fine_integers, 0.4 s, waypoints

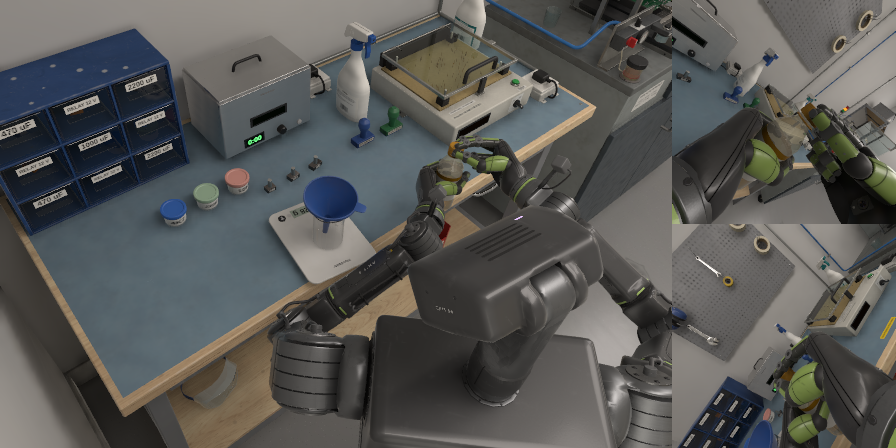R 565 -8 268, 16 99 1, 99 -16 1, 8, tips 15 32 123, 22 43 121, 5 68 124, -10 41 57, -22 41 52. L 586 -28 190, 64 -77 -7, -77 -64 -1, 1, tips 15 -32 120, 20 -55 123, 5 -42 117, -12 -49 119, -28 -61 108. Camera -297 184 1004, 65 3 -76, 10 -99 5
56473,-762,26808,-13149,-11276,-13339,807,1456,3244,12263,2181,4265,12144,526,6836,12425,-1028,4132,5666,-2166,4113,5153,58575,-2803,18964,17689,-8393,16556,135,1520,-3222,12045,1972,-5520,12259,478,-4194,11697,-1158,-4861,11887,-2803,-6127,10807

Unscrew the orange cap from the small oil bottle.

56648,-876,26644,-12121,-11978,-12314,0,2284,7989,9141,1788,3196,11552,448,3487,10626,-1014,4323,5577,-2158,4200,5063,58194,-2999,19042,16798,-9267,15713,0,1903,-7373,10006,1972,-3220,11259,565,-3537,11261,-1127,-4684,11770,-2719,-5623,10719
